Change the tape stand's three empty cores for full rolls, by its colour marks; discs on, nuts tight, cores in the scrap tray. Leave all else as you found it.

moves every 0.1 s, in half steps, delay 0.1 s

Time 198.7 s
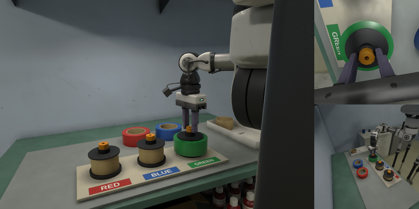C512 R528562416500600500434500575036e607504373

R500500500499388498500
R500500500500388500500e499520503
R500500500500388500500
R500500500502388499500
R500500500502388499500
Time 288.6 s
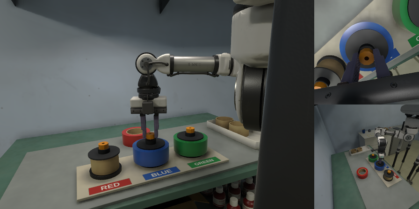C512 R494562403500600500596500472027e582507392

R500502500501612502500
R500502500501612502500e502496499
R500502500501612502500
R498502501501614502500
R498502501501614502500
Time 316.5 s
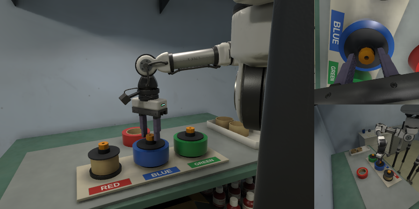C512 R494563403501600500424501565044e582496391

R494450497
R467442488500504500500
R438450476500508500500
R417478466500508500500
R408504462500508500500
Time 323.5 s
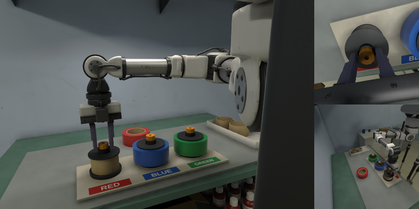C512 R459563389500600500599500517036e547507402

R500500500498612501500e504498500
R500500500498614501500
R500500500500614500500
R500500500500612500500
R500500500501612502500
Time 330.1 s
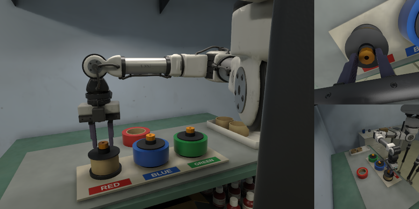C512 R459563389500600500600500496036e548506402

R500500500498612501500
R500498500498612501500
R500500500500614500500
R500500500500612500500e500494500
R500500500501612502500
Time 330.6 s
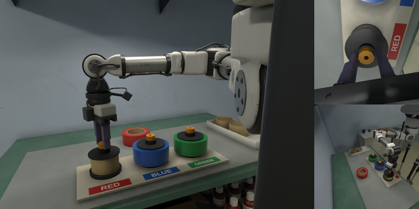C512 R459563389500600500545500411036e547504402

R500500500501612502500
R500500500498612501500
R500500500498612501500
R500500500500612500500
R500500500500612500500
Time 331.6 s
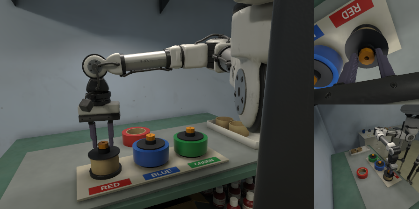C512 R459563389500600500400500507036e547496401

R500500500498612501500
R500500500500604500464e501486497
R500500500500564500500
R500500500500524500500
hold
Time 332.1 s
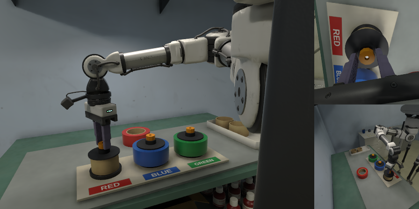C512 R459563389500600500437500578036e547493400

hold
hold
hold
hold
R500500500500452500500
R500498500500406500500
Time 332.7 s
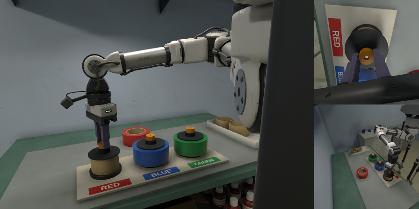C512 R459563389500600500427500569027e547494400

R500498500502388499500
R500498500502388499500
R500498500502388499500
R500498500502388499500e502518504
R500498500502388499500
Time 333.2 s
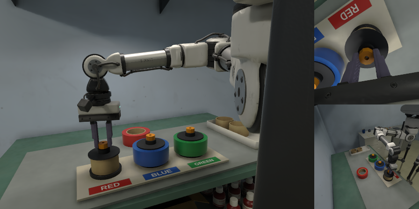C512 R459563389500600499404500471027e548499401

R500498500502388499500
R500498500502386499500
R500498500502386499500
R500498500503388501500
R500498500503388501500e501516502
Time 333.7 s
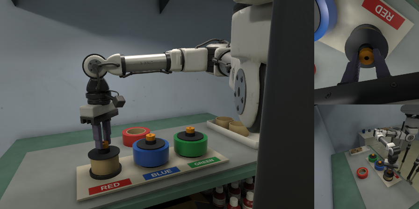C512 R459563389500600499478499402027e548502402

R500498500503388501500
R500498500503388501500
R500498500503388501500
R500498500503388501500
R499498498503386501500
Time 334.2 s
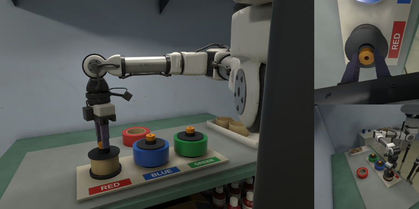C512 R459563389500600499574499433027e547505402

R499498498503386501500
R499498498503388501500e505514502
R500498500501388502500
R500498500501388502500
R499498498501388502500
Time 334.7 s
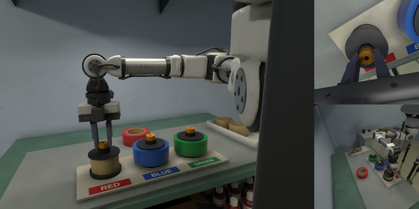C512 R459563389500600500595500532027e547508402

R499498498500388500500
R499498498500386500500
R499498498500386500500
R500498500500396500510
R500498500500436500509e503510501
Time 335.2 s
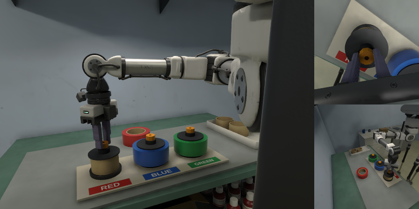C512 R459563389500600499521500598027e547509402

R500498500500476500500
hold
R500502500500508500500
R500502500500548500500
R500500500500590500500
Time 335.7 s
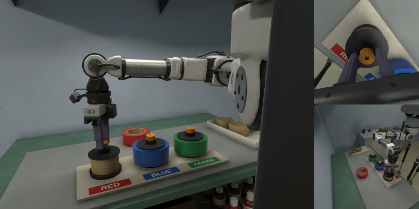C512 R459562389500600499525501597036e547510402

R500500500500608500500
R502500499500612500500
R502500499500612500500
R500500500501612502500
R498500501499612503500e502498499
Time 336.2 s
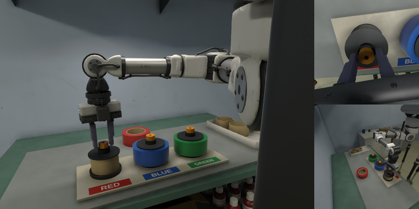C512 R459562389500600500596500528036e547507402

R500500500498612501500
R500500500498614501500
R500498500500614500500
R500500500500612500500
R500500500500612500500e500494500
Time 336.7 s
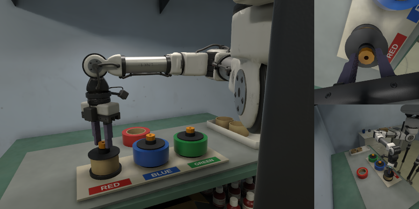C512 R459562389500600500571500429036e547505402

R500500500500612500500
R500500500501612502500
R500500500501612502500
R500500500498612501500
R500500500498612501500
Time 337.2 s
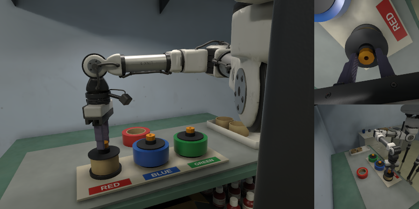C512 R459562389500600500474500404036e547502402

R500500500500612500500
R500500500500612500500e499490498
R500500500501612502500
R500500500501612502500
R500498500498612501500
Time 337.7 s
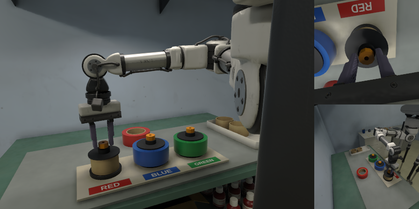C512 R459562389500600500403500475036e547498401

R500500500498612501500
R500500500500612500500e499486498
R500500500500612500500
R500500500500606500464
R500500500500566500500
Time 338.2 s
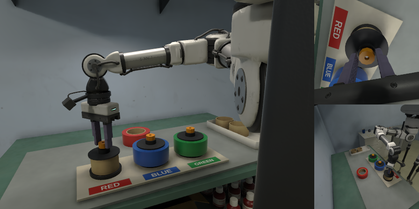C512 R459562389500600500430500571036e547493400

R500500500498524501500
hold
hold
hold
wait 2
R502500499502452499500
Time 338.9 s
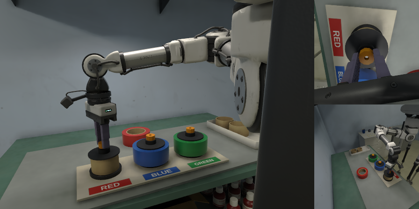C512 R459562389500600499438500578027e547493400

R502500499502406499500
R500500500500388500500
R500500500500386500500
R500500500502386499500e497522504
R500500500502388499500
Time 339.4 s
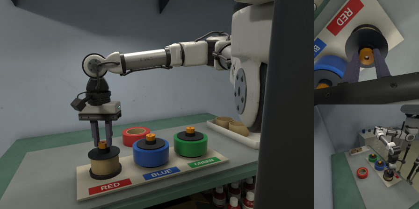C512 R459562389500600500400500491027e547498401

R500500500502388499500
R500500500502388499500
R500500500502388499500
R500500500502388499500
R500500500502388499500
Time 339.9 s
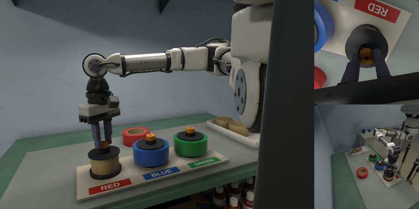C512 R459562389500600499458499409027e548501402

R500500500502386499500e496516502
R500500500503386501500
R499500498503388501500
R499500498503388501500
R499500498503388501500
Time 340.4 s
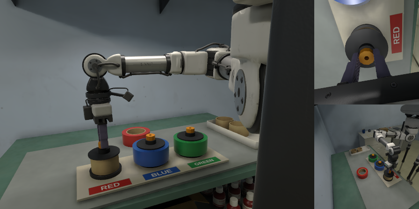C512 R459562389500600500559499419027e547505402

R499500498503388501500
R499500498501386502500
R499500498500386500500e501518502
R499500498500388500500
R499500498500388500500
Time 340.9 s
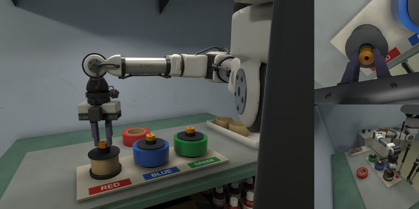C512 R459562389500600500599500511027e547508402

R501500497500388500500
R501500497500388500500
R501500497502386499500
R501500497502386499500
R501500497502396499500
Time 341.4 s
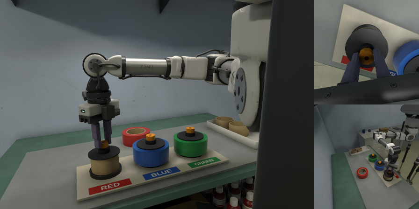C512 R459562389500600499539501592027e547509402

R502500499502434499500e496508500
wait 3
R502500499502500499510
R502500499502500499509
hold
hold
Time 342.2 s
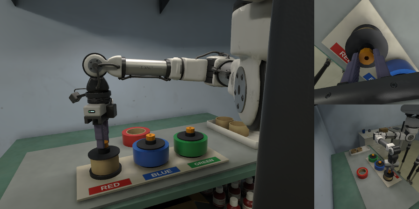C512 R459562389500600499510501599027e547511402

hold
hold
R498500501500526500500
R500500500500574500500
R500500500500606500500
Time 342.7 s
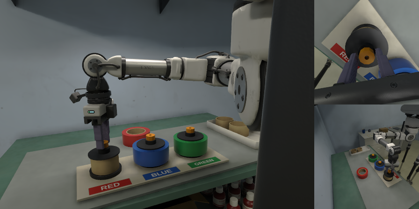C512 R459562389500600500525500597036e547510402

R500500500499614503500
R500500500499616503500
R500500500498616501500
R500500500500616500500
R500500500500616500500
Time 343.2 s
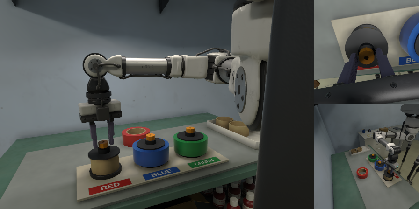C512 R459562389500600500597500524036e548507402

R500498500498616501500e502494499
R500500500498616501500
R500500500500616500500
R500500500500616500500e500494500
R500500500501616502500
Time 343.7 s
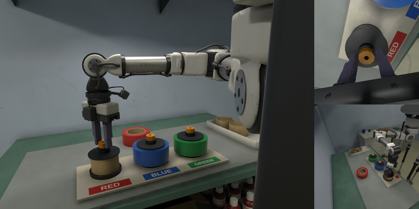C512 R459562389500600500566500425036e547505402

R500500500501616502500
R500500500498616501500
R500500500498616501500
R500500500500616500500
R500500500500614500500
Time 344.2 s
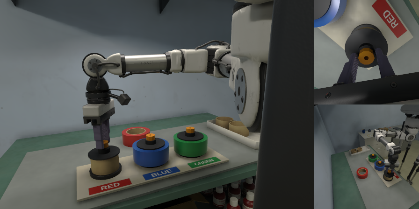C512 R459562389500600500463500407036e547501402

R500500500500588500464
R500500500500544500500
hold
hold
hold
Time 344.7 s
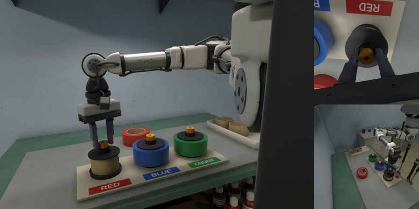C512 R459562389501600500422500437028e547499401

hold
R500498500500476500500
R500498500500430500500
R500498500500400500500e504520503
R500498500500390500500
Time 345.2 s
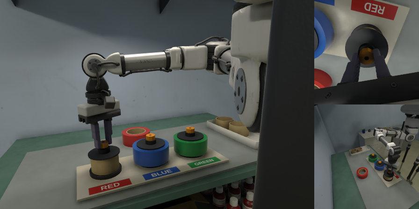C512 R459562389500600500448500415027e548501402

R500498500500390500500
R499498498500390500500
R499496498502388499500
R499496498502388499500
R499496498500390500500
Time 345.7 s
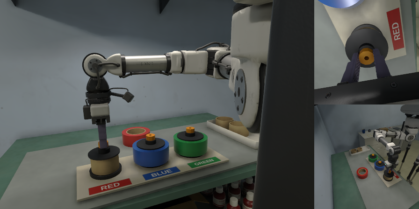C512 R459562389500600500547500412027e548505402

R499496498500390500500
R499496498502388499500
R499496498502388499500e501514502
R499494498502388499500
R499494498502388499500
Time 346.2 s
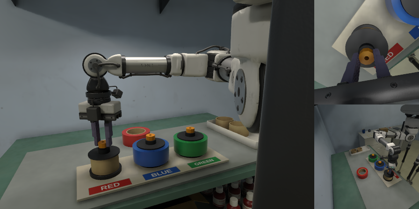C512 R459562389500600500600500496027e548508402

R499494498502390499500
R501494497502390499500
R501494497502388499500
R501494497502388499500
R502496499502414499500e496508500
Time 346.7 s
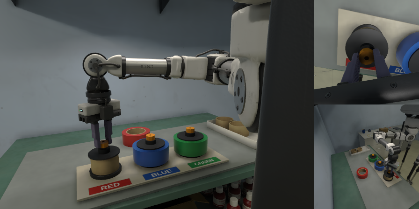C512 R459561389500600500553500584027e547509402

R500500500500458500500
hold
hold
R499482498
R494468497500508500500
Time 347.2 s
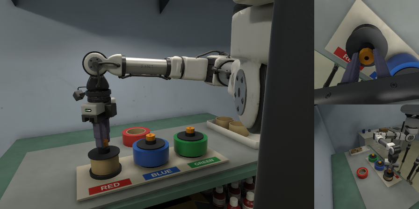C512 R459561389500600500527500596027e547509402

R469468489500544500500
R442484480500582500500
R425516473500598500500
R421544473498602501500
R420556472499604503500
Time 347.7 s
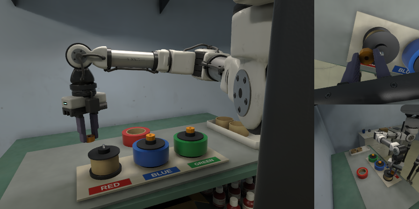C512 R446559384500600500577500564027e531506402

R424562471499604503500
R436572477501602502500e438538489
R451580483498598501500
R470574491498582501500
R489560497501560502500
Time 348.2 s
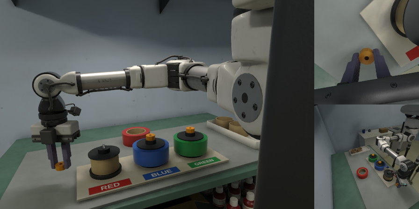C512 R429578378500600499597499475027e515515399

R499540498501532502500
R500524500
hold
R500504500500500500517
hold
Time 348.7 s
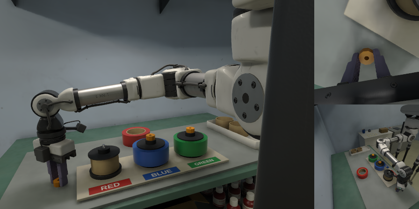C512 R428585378500600500590500456027e515518399

hold
hold
hold
hold
hold
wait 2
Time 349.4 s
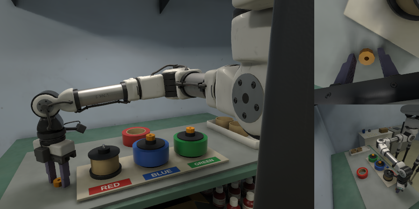C512 R428586378500600500590500456044e515518399

hold
R500472500
R504444503500504500500
R519422506500522500500
R539416514500544500506
R564430523500554500500
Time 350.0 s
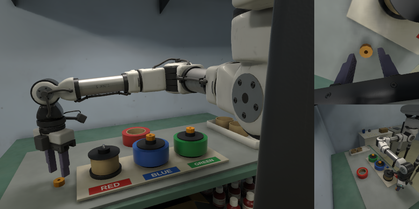C512 R431573379500600500584500446044e520510400

R583450529500556500500
R592462534499556498500
R592466534499554498500
R577472528498544501500
R556480521500530500500
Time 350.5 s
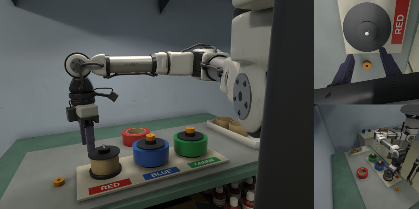C512 R453560387500600500546500411050e544503402

R530490509499516498500
hold
R500500500
hold
R500502500
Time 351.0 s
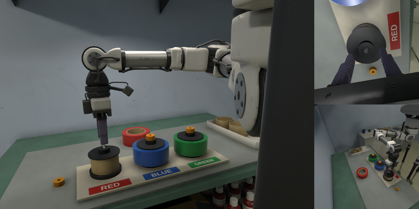C512 R459558389500600500537500407050e548502402

R500514500
R499524503
R499530503e499524503
R500530500
R499526498
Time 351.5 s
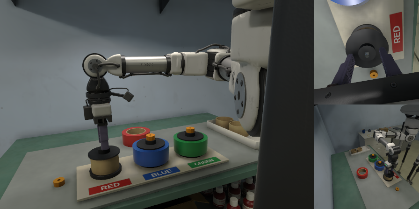C512 R459564389500600500537500407050e548506402

R500518500
R500508500
hold
R500500500500500500460
R500500500500500500460
R500500500500500500460
hold
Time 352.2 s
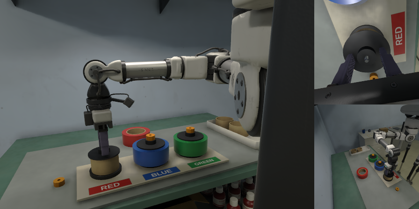C512 R459566389500600500537500407050e548508402

hold
R500500500500500500463
hold
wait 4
R500482500
R500458500
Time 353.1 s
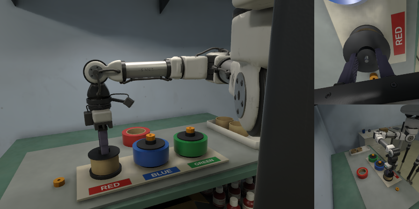C512 R459565389500600500537500407035e548507402

R501426502
R497410506
R486440534
R474490563
R466534578
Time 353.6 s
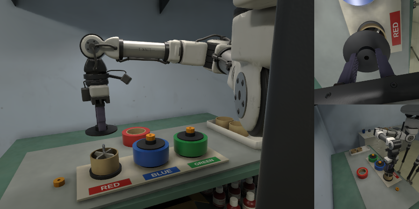C512 R456550396500600500537499407035e545500401

R465560581
R468570582
R469574579
R471582571
R475588560503500501500
